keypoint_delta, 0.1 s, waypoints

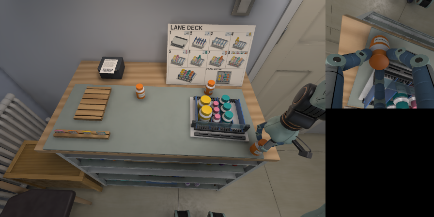R 382 565 248, 0 100 0, -98 0 20, 29, tips 0 -23 146, 19 10 147, -20 11 146. Base. Head 3 54. Camera 1512, 0 81 59, 100 0 0

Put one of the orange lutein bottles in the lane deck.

R500500500485500503515500497t500509497i488494495m509495496 E498500
